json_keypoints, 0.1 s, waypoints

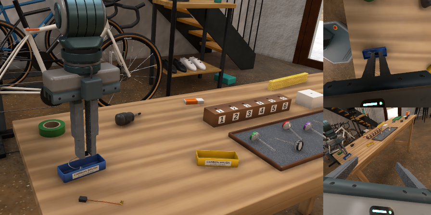R 685 -13 193, 4 92 -40, 90 -20 -38, 128. L 374 415 49, 0 0 -100, 68 73 0, 12. Camera 594 -106 388, -13 91 -40, 98 17 6
{"right": {"points": [680.5, -123.0, 241.1, 618.5, 2.1, 221.6, 752.0, -28.1, 165.3]}, "left": {"points": [373.9, 415.5, 168.9, 384.7, 427.3, 48.9, 362.7, 403.5, 48.9]}}

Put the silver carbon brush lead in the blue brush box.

{"right": {"points": [680.3, -123.3, 241.0, 618.3, 1.8, 221.6, 751.9, -28.3, 165.4]}, "left": {"points": [375.3, 416.3, 146.3, 385.3, 427.6, 26.3, 364.9, 405.9, 26.2]}}
